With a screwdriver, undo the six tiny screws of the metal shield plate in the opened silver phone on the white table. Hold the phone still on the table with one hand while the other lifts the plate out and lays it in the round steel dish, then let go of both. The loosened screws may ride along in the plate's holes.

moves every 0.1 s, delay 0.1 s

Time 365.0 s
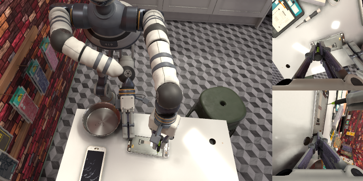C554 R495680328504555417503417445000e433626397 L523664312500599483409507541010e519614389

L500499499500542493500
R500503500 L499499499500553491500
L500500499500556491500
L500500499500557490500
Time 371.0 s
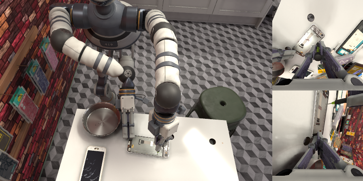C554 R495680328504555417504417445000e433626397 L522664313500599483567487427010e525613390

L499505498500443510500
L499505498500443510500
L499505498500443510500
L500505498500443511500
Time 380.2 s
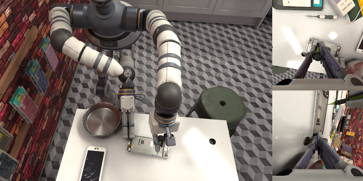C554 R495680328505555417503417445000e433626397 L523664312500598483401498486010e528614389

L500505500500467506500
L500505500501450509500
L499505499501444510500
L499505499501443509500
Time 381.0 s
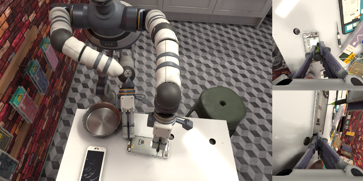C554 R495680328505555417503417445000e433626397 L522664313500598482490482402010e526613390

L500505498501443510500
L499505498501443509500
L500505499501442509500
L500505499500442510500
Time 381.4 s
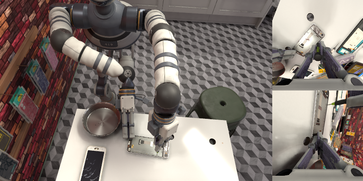C554 R495680328504555417503417445000e433626397 L522664313500599483565487425010e524613389

L500505499500442510500
L500505498501443510500
L500505498501442510500
L501505498501443510500
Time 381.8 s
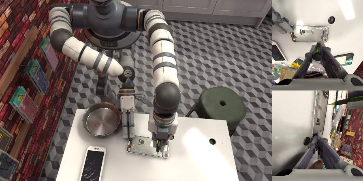C554 R495680328505555417503417445000e433626397 L522664312500598483600500497010e523613389

L501505498501442510500
L501505499501442510500
L501505499501442509500
L501505499501442510500
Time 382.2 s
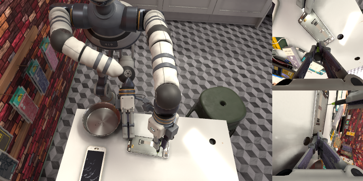C554 R495680328505555417503417445000e433626397 L522664312500598482570513570010e522614389

L501505499501443510500
L501505500501443510500
L501506500501443510500
L501506500501442510500
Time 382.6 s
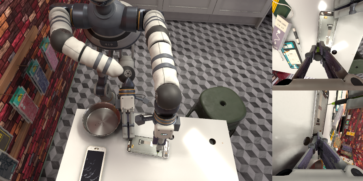C554 R495680328504555417503417445000e433626397 L522664312500598483496517598010e521615389

L501505500501442510500
L500505500501443510500
L500506500501443510500
L500504500501454508500
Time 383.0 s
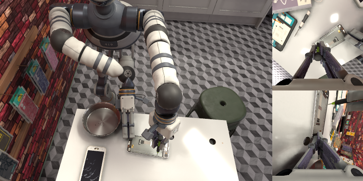C554 R495680328504555417503417445000e433626397 L523664312500598482424511564010e520614389

L500500500501476504500
L500499499501505499500
L500499499500532494500
L500500499500549492500
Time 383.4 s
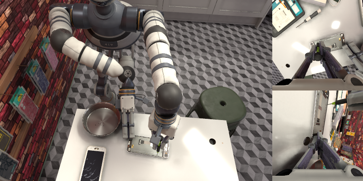C554 R495680328504555417503417445000e433626397 L523663312500599483413508548010e519615389

R500503500 L499500499500556491500
L500500499500557490500
L500500499500557490500
L499500500500556490500
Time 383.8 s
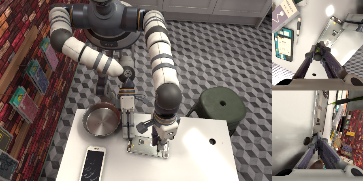C554 R495680328504556417504417444000e433626397 L522663312500599483474517595010e520615388

R500504500 L499501500500557490500
L499500500500556491500
L499500500501556491500
L499501500501557490500
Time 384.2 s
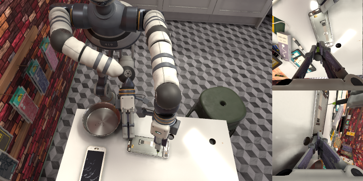C554 R495680328504555417504417445000e433626397 L522663312500599483552515584010e521615389

L499501500500557490500
L500501500500557491500
R500503500 L500500500500556491500
L500500501500557490500
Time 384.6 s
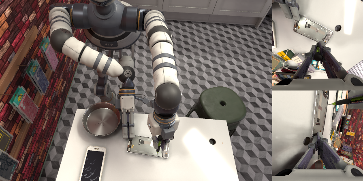C554 R495680328505555417504417445000e433626397 L522663312500599483598504519010e522615389

R500504500 L500500501500557490500
L500500501500556490500
L501501500500556490500
R500503500 L501501500500557490500
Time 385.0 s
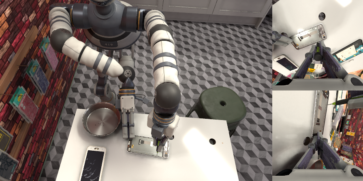C554 R495680328504555417504417445000e433626397 L522663312500599483581490443010e523614389

L501500500500557490500
L500500500500557491500
L500500500500557491500
L501501500500557490500
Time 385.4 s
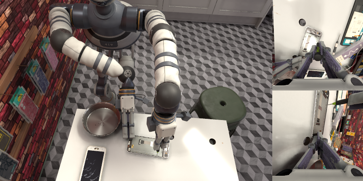C554 R495680328504556417504417445000e433626397 L522663313500599483513483402010e524613389

R500504500 L501500499500557490500
L501500499500557490500
L501501499500556490500
L501501499500557490500
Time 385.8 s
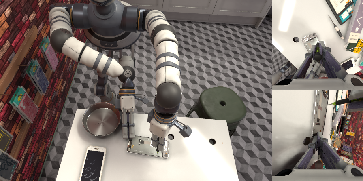C554 R495680328504555417504417445000e433626397 L522663313500599483436487424010e526614389

R500503500 L500501499500556491500
L500502499500545493500
L500502499500523496500
L500503499
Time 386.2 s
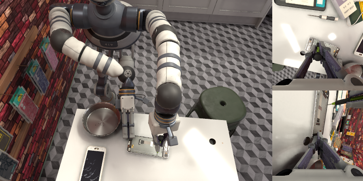C554 R495680328504556417504417445000e433626397 L523664312500599483401497484010e527614389

L500504499
L501505500
R500504500
L501505499
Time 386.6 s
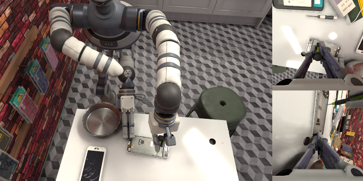C554 R495680328505556417504417445000e433626397 L523664312500598482401497485010e527614389

hold
L500505499
hold
hold
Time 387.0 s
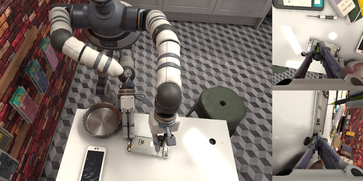C554 R495680328505555417503417445000e433626397 L523664312500598483401497485010e527614389

L500505499501478504500
L500505500501456508500
L500505500501446509500
L500505500501445509500
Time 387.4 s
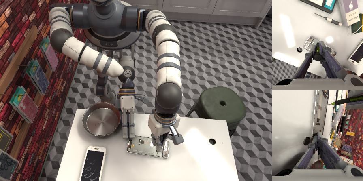C554 R495680328505555417503417445000e433626397 L523664313500598483415491449010e527614389

L499505500501444509500
L499505500501444509500
L499505499501445509500
L500505499501444510500
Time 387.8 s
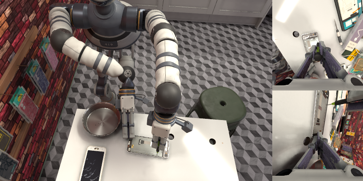C554 R495680328505555417503417445000e433626397 L522664313500598483477483404010e525613390

L500505499501444509500
L499505499501444509500
L499505499501444509500
L500505499500444510500
